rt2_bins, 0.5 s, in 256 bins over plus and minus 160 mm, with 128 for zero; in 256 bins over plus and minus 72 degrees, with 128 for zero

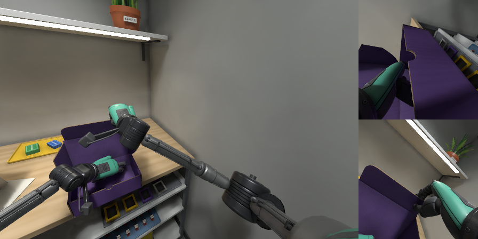R 659 -39 254, 71 7 -70, 69 11 72, 1, tips 15 39 124, 25 55 127, 6 54 125, -10 40 64, -22 39 58. L 656 18 16, 63 9 -77, -22 97 -6, 96, tips 14 11 123, 23 -100 126, 6 -106 125, -10 -40 66, -21 -39 60. Base. Head -26 17. Camera 147 -41 491, 81 -42 -41, -43 -90 6

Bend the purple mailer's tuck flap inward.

0 119 127 109 134 82 128 254 128 128 128 128 128 128 128 127 128 128 128 125 128 128 126 128 128 128 128 128 128 32 128 127 128 129 128 128 128 128 128 128 128 128 128 128 128 128 128 128 128 128
